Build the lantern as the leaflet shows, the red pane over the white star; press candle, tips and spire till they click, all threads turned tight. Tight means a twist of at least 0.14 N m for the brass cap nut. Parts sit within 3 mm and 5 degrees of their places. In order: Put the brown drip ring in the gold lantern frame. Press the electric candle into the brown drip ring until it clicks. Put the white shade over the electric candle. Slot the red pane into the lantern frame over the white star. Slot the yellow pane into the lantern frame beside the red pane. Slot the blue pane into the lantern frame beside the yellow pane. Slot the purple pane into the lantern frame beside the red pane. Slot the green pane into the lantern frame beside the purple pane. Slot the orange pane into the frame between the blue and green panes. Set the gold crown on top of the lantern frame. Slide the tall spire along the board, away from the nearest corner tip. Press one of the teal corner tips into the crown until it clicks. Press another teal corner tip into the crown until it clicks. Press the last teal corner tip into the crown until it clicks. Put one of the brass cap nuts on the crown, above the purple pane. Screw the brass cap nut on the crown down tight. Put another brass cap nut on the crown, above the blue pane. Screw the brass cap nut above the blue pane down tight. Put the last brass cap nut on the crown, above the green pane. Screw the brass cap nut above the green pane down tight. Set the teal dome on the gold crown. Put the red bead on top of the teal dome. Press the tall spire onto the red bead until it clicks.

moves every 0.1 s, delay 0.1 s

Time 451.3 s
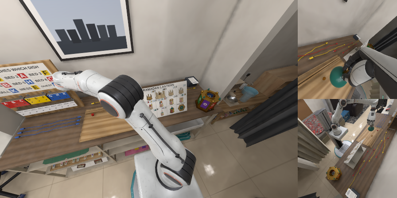C548 R423639375502600502582497557005t522550676i533580678m508574677r486558581l469559573e481553297 E485548

R551456508
R554461508t500518494r499502499
R557464509
R559468509
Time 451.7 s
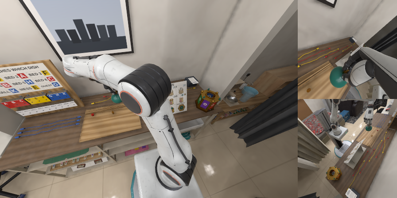C548 R445621378502600502583497556005t521550676i534579678m508574677r486561579l469560572e498542292 E485548

R560472509
R561477510
R563481510
R564484510
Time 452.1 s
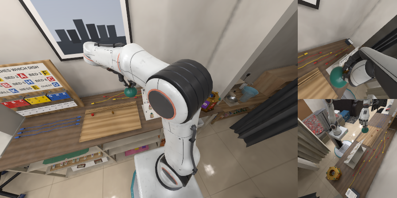C548 R471610382502600502583497556005t521550676i534579678m508574677r485561579l469560572e514535284 E485548

R565486510
R566487511
R565489511
R565491510501500499500
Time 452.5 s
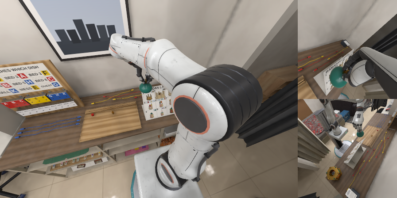C548 R499605387502600501583497556005t521550676i534579678m508574677r485561579l469560572e525532275 E485548

R567493510
R567495510
R565498511
R565500511
